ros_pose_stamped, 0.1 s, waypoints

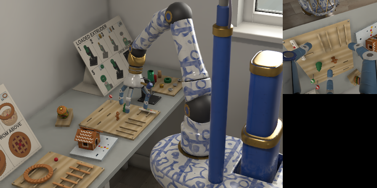R 437 -152 79, 3 24 -97, 72 67 19, 107, tips 0 -61 147, 53 31 147, -53 31 147. Base. Camera -475 1357 1085, 44 -76 -48, -88 -48 -4
pose: {position: {x: 0.4365, y: -0.1515, z: 0.0785}, orientation: {x: -0.389, y: -0.913, z: -0.118, w: 0.032}}
gripper: {position: 0.1072}
thumb: {thumb_x: 0.0000, thumb_y: -0.0612, thumb_z: 0.1470}
index: {index_x: 0.0534, index_y: 0.0311, index_z: 0.1466}
middle: {middle_x: -0.0534, middle_y: 0.0311, middle_z: 0.1467}
base: {forward: 0.0000, left: 0.0000, turn_left: 0.000}

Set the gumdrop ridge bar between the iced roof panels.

pose: {position: {x: 0.4318, y: -0.1662, z: 0.0705}, orientation: {x: -0.419, y: -0.898, z: -0.127, w: 0.039}}
gripper: {position: 0.1078}
thumb: {thumb_x: 0.0000, thumb_y: -0.0613, thumb_z: 0.1470}
index: {index_x: 0.0538, index_y: 0.0313, index_z: 0.1466}
middle: {middle_x: -0.0538, middle_y: 0.0313, middle_z: 0.1467}
base: {forward: 0.0005, left: -0.0003, turn_left: 0.000}
